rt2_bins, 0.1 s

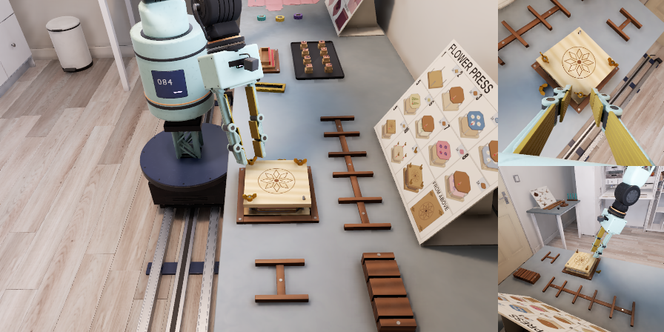R 736 326 84, 39 18 -90, 59 -80 9, 42. Base. Camera 1473 364 674, -75 -4 -65, -2 100 -4

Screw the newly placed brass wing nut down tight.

0 128 128 128 122 132 136 194 128 128 128
